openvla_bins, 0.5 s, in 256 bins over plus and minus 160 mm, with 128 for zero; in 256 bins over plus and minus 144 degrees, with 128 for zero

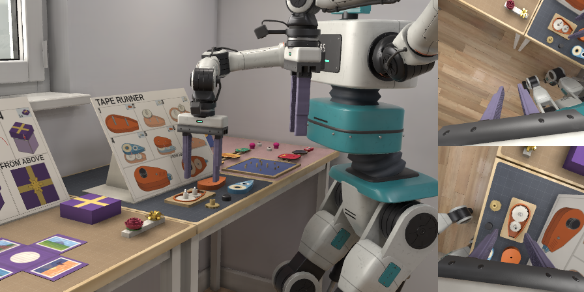R -47 80 1455, -3 98 19, -94 -9 33, 72. L 164 -37 1110, -2 98 20, -8 -20 98, 38. Base. Camera 423, 2 -98 -19

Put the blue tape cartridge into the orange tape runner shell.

196 118 164 128 136 129 143 128 128 128 128 128 128 76 128 128 128
